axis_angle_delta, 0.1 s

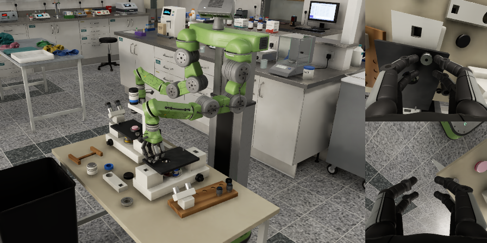R 179 -568 98, 0 0 -100, 58 81 0, 35, tips 18 -26 146, 18 25 147, -18 25 147, -18 -26 147. L 556 142 155, 0 0 -100, 17 -99 0, 29, tips 19 22 146, 18 -23 146, -18 -23 146, -18 23 146. Base. Camera 1373 1384 976, -57 -72 -39, -79 62 2

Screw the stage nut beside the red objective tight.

right position: 0.0 0.0 0.0; gripper: 3.5; thumb: 0.0 0.0 0.1; index: 0.0 0.0 0.0; middle: 0.0 0.0 0.0; ring: 0.0 0.0 0.0
left position: 0.4 -0.9 0.0; rotation: 0.00 0.00 1.00 31.6; gripper: 2.9; thumb: 0.0 0.1 0.0; index: 0.0 0.0 0.0; middle: 0.0 0.0 0.0; ring: 0.0 0.0 0.0
base: 0.0 0.0 0.0
